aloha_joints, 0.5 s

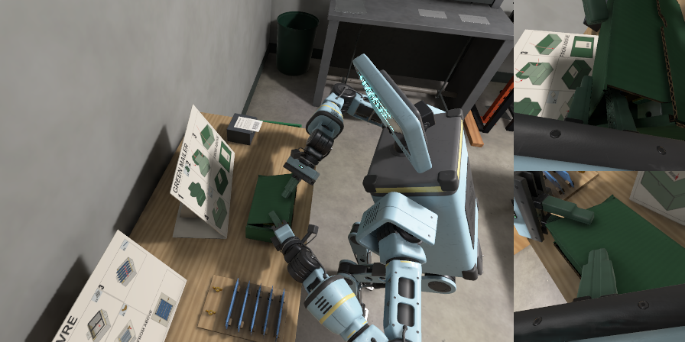R joints 132 1 -85 98 -105 49 33, 440 233 995, 21 74 -64, 96 -28 0, 0. L joints -41 73 69 136 -51 18 -119, 444 314 961, 71 -66 -23, -38 -10 -92, 19. Torso joints 315. Base. Camera 270 843 1833, 27 -59 -76, -90 -44 2
[-0.722, 1.274, 1.201, 2.371, -0.895, 0.308, -2.073, 0.17, 2.300, 0.020, -1.480, 1.716, -1.833, 0.850, 0.568, 0.00, 0.315, 0.000, 0.000, 0.000]

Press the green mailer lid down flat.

[-0.660, 1.139, 1.219, 2.378, -0.837, 0.458, -2.127, 0.17, 2.299, 0.018, -1.482, 1.714, -1.835, 0.850, 0.569, 0.00, 0.315, 0.000, 0.000, 0.000]
